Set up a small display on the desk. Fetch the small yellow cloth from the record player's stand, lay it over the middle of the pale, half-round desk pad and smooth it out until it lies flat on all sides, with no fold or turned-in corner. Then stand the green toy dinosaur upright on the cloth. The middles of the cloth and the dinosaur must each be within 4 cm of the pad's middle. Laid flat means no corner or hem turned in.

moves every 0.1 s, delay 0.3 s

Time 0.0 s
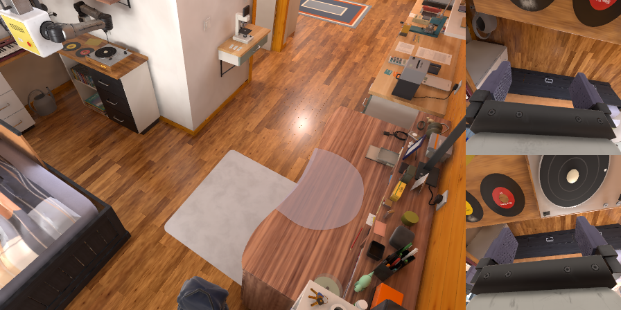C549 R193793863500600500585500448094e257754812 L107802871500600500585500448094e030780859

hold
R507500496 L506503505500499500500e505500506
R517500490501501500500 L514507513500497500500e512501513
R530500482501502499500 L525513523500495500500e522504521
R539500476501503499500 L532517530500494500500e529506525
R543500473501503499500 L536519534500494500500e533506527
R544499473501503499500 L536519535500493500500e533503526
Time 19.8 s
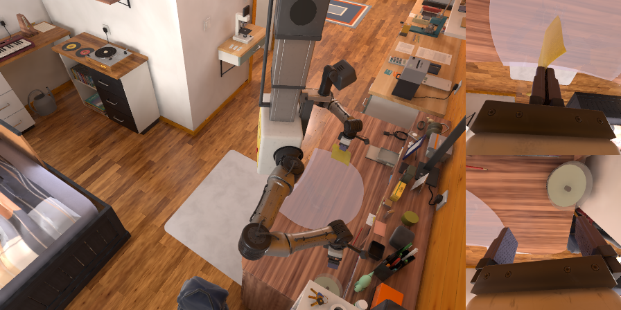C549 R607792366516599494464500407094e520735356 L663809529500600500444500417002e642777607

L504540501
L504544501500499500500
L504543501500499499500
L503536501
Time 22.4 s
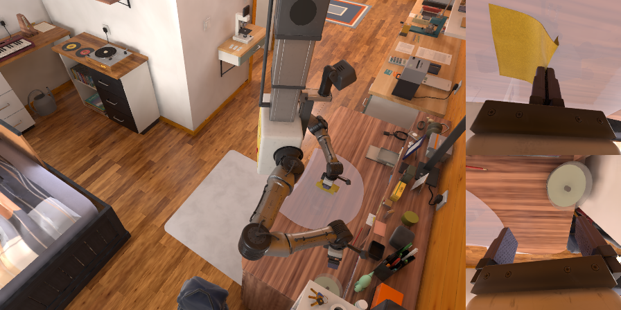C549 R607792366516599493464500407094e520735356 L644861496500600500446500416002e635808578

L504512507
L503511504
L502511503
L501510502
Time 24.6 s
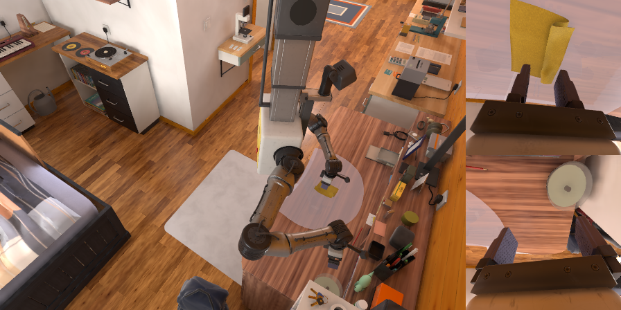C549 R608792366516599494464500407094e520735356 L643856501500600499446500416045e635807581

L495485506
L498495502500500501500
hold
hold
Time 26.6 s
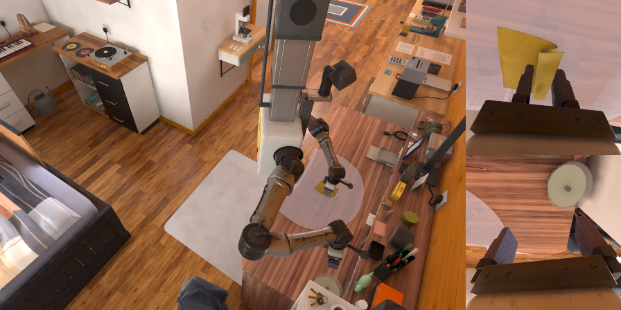C549 R608792366516599494464500407094e520735356 L648865494500600500446500416031e636809574

L500507500
hold
hold
L500504500500500500516
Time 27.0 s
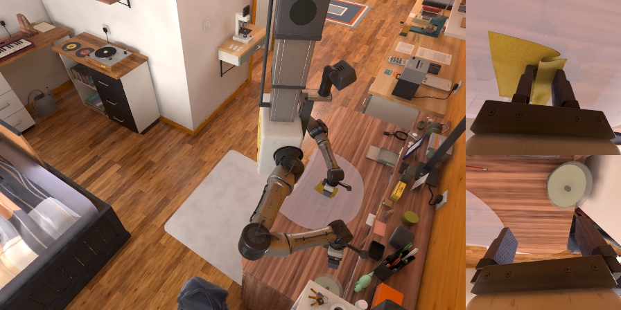C549 R608792366516599494464500407094e520735356 L648870494500600500446500416031e634811573

L500504500500500500531
hold
L500503501500500500540
L499504501500500500540
L499504502500500500540
L499504502500500500540
hold
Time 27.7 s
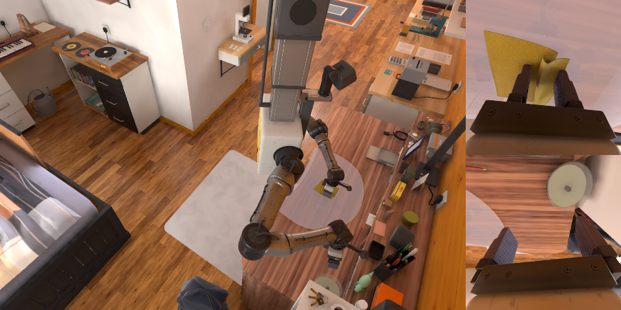C549 R608792366516599494464500407094e520735356 L649870494500600500446500416048e634811573

hold
hold
hold
L499503502
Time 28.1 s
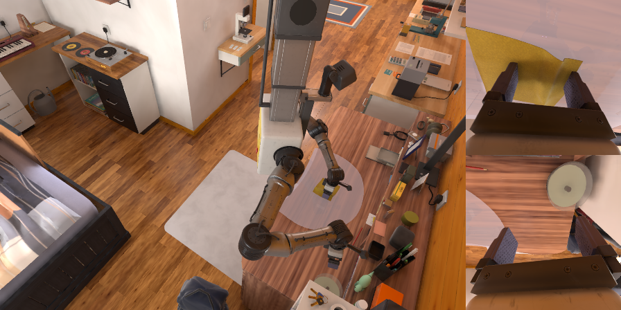C549 R608792366516599494464500407094e520735356 L649870494500600500446500416084e634811573

L499504502
hold
L499502502
L499499502
L499490502
L498480502
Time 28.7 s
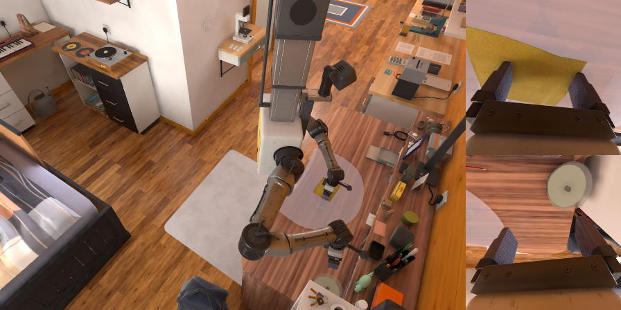C549 R608792366516599494464500407094e520735356 L649870494500600500446500416092e634811574

L494469507
L488463514
L482459521e504486524
L479458524
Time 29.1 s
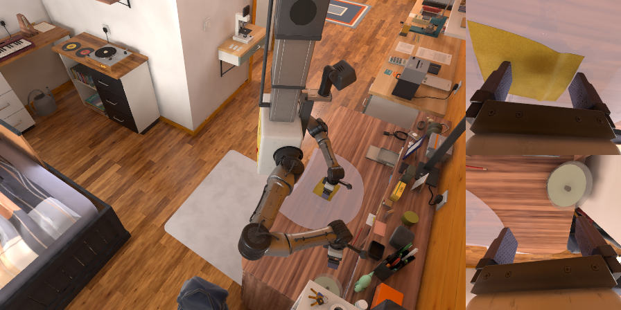C549 R607792366516599494464500407094e520735356 L648864495500600500446500416092e635809576

L482463521
L486472516
L492485509
hold
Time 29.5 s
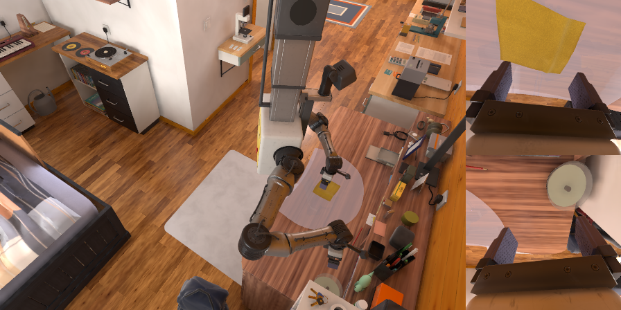C549 R607792366516599494464500407094e520735356 L642850502501600499446500416092e637805584

hold
hold
R506501496498493501461 L504498513500498500500
R512502491496486502500 L508495528500495500500
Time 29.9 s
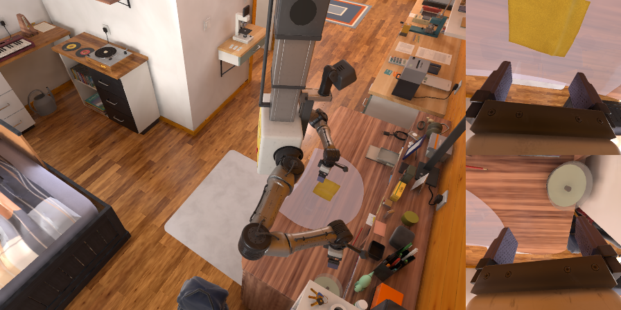C549 R607792366516599494464500407094e520735356 L638842507500600499446500416092e636803588

R516503489495483502500 L513493543500492500500
R516504490495483502500 L515492551500491500500
R515503489495483503500 L515492555500491500500
R516502489495483503500 L515492555501491500500
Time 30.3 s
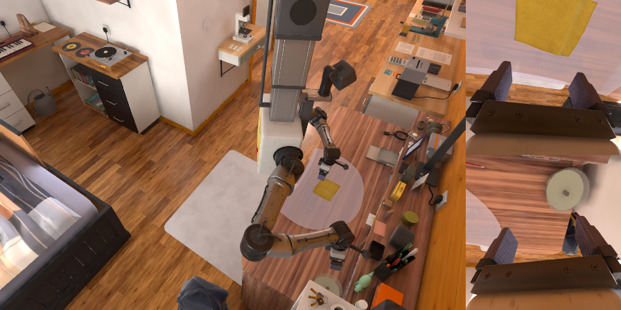C549 R610792364515599492473497404094e523735354 L640841512500600500449500414092e635801593

R516502488495483502500 L516492555501491500500
R516503488495482502500 L517491554500491500500e477469541
R515503489495482502500 L516491555500490500500e476467538
R516503489495483503500 L516491554500490500500
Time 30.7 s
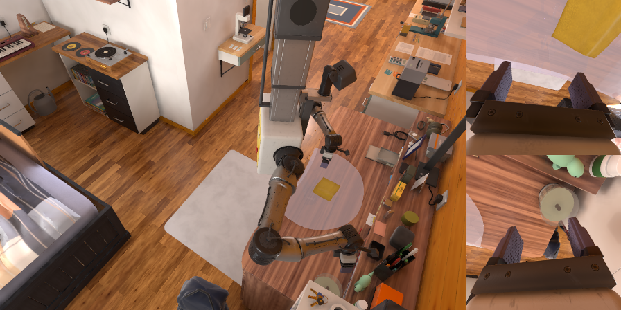C549 R616793360514598489497490401069e530735351 L646838533500600500460500408092e627792613

R516502488495483502500 L513493545500492500500
R516502489495483502500e515506496 L510495533500495500500
R515502488495483502500e512508496 L505497518500497500500
R516502488495483502500e514506497
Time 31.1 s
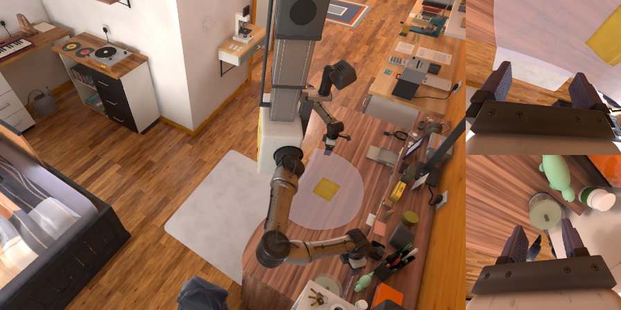C549 R623795355513598486523483404055e537736349 L653834556500600500473500404092e618780629

R516502488495483502500
R514503490495484503500 L500501499
R509501493497490501500
hold
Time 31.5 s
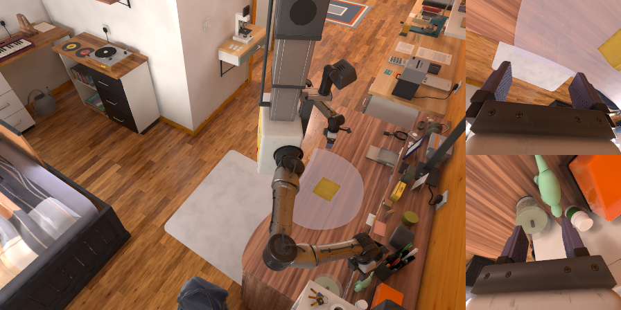C549 R629795350514597483546478414055e542738347 L656832565500600499478500402092e613774634

R500500500500500500500
hold
hold
R504509500
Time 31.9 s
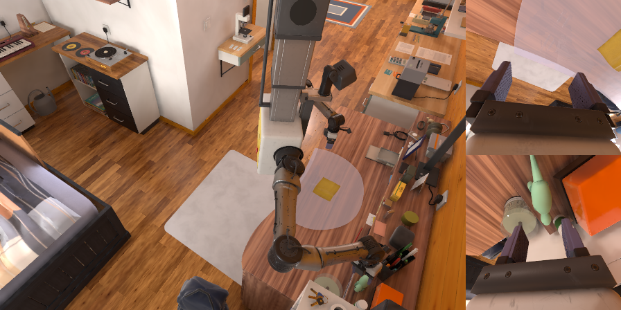C549 R633796347515597481559476423055e546739347 L656832565500600500478500402092e613775634

R509519500
R513528500
R515531500500501500500
R513530499
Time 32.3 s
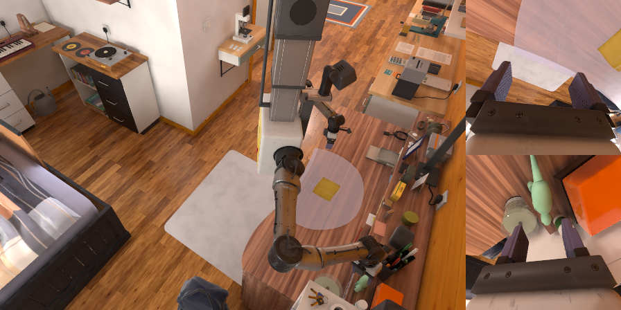C549 R634797347515597481559476423055e547739346 L656833565500600500478500402092e613775634

R510527498
R506523497
R503520497
R501512497
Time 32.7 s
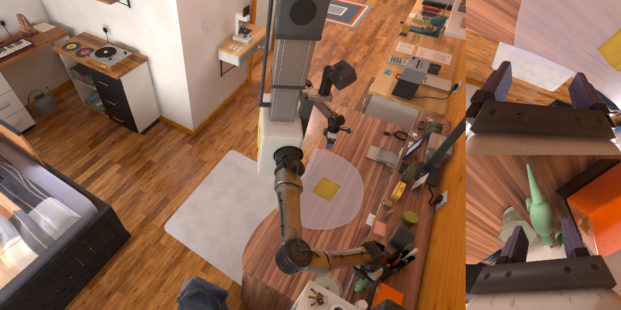C549 R639809347514597481559476422055e555742345 L656833565500600500478500402092e613775634

hold
hold
R500500500500500500492
hold
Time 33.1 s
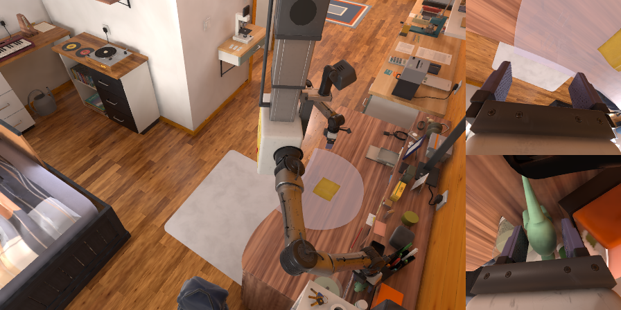C549 R641817345514597481558476422055e558744345 L656833565500600500478500402092e613775634

hold
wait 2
R500500501500500500492
hold
R500500500500500500492
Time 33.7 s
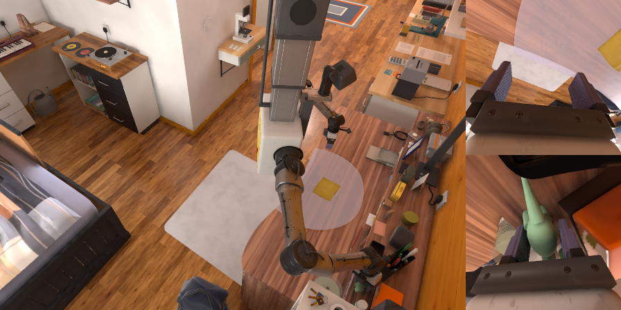C549 R641817345514597481558476422047e558744345 L656833565500600500478500402092e613775634

hold
R501501500500500500492
hold
R500501500
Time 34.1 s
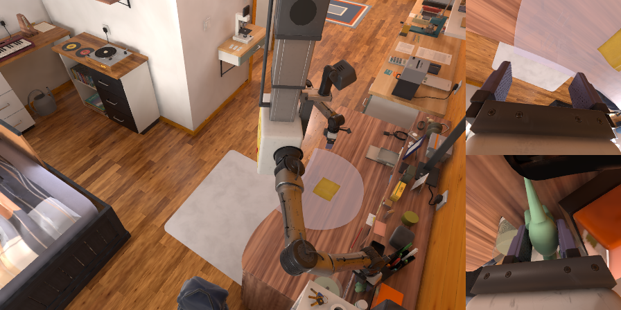C549 R641817346514597481558476422041e558744345 L656833565500600500478500402092e613775634

R500501500
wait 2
R497491502
R493480505
R485474510
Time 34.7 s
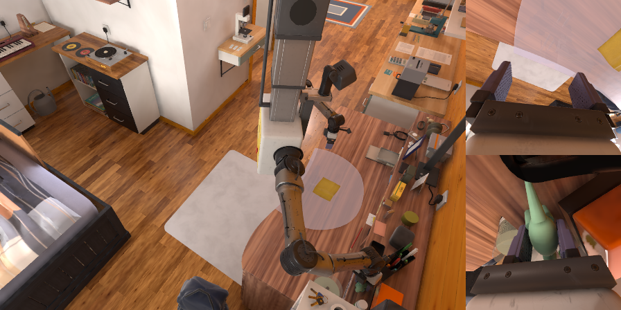C549 R641817346514597481559476422040e558744345 L656833565500600500478500402092e613775634

R479474513
R477478513500500500492
R481484511
R489491506
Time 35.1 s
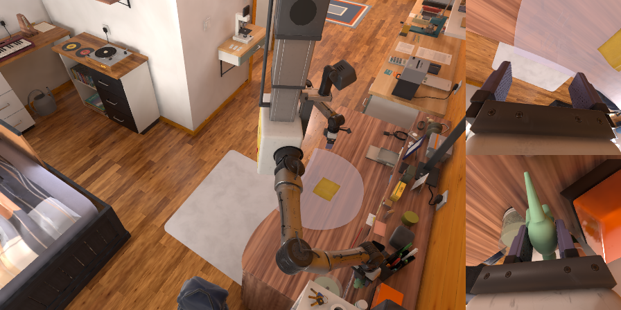C549 R637809349514597481559476423039e554742345 L656833565500600500478500402092e613775634

hold
hold
hold
hold
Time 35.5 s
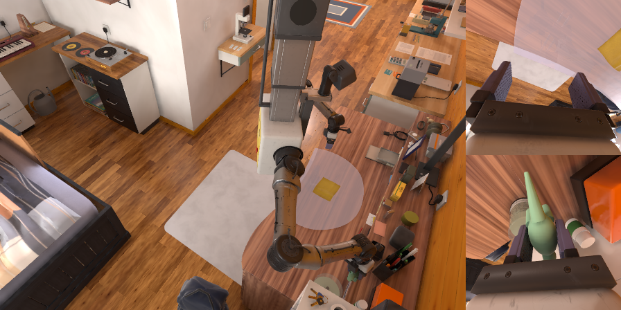C549 R630804352514597481559476423038e546738347 L656833565500600500478500402092e613775634

hold
R500500513500500500509
R500500527
R501500541
R501501548
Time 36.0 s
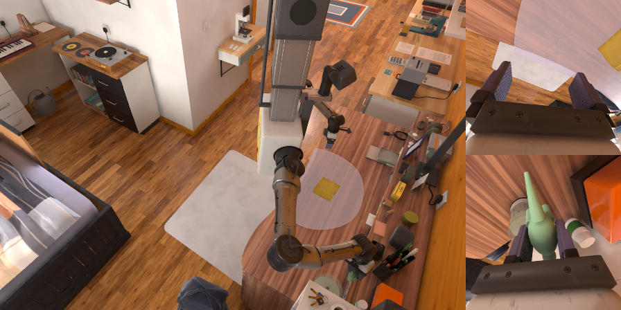C549 R630804352514597481558476422038e546738347 L656833565500600500478500402092e613775634

R502504552
R503507553500499500500
R504511554501498500500
R505514555501498501500
